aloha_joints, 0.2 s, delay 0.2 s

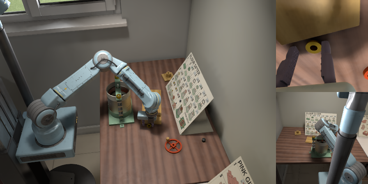R joints -35 66 -57 93 45 68 42, 621 22 23, 0 0 -100, 97 -25 0, 41. Torso joints 515. Camera 468 -950 1153, 6 74 -67, 99 -12 -4
[-0.615, 1.158, -0.991, 1.625, 0.790, 1.195, 0.740, 0.57, 0.515]

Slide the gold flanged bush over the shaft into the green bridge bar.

[-0.618, 1.166, -0.996, 1.627, 0.801, 1.198, 0.733, 0.57, 0.515]
